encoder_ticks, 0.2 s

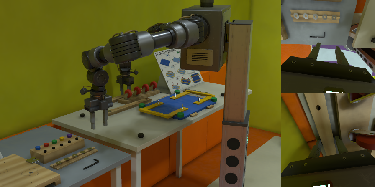R joints 75 28 -112 45 -59 10 -136, 611 -395 21, 0 0 -100, -93 37 0, 46. L joints 84 68 -103 111 -73 -8 -80, 411 460 141, 0 0 -100, -53 -85 0, 49. Torso joints 854. Base. Camera -247 1898 727, 30 -91 -28, -95 -31 0
2899,2369,774,2566,1372,2162,500,46,3009,2825,875,3308,1213,1954,1135,49,854,0,0,2048

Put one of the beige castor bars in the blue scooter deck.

2893,2365,772,2556,1379,2163,498,46,3009,2825,875,3308,1213,1954,1135,49,855,0,0,2048
